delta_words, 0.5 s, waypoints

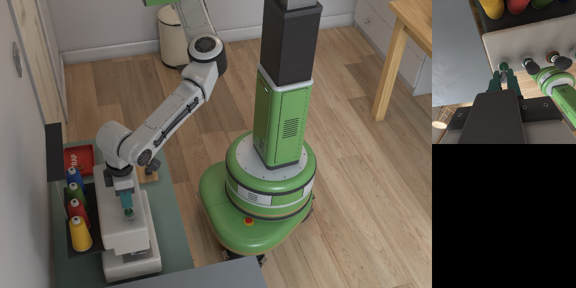R -239 1102 946, 0 100 0, -25 0 97, 17. Base. Camera 2128, 0 69 73, 100 0 0

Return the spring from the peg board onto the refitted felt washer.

R down 32 tipaway 0 close 6
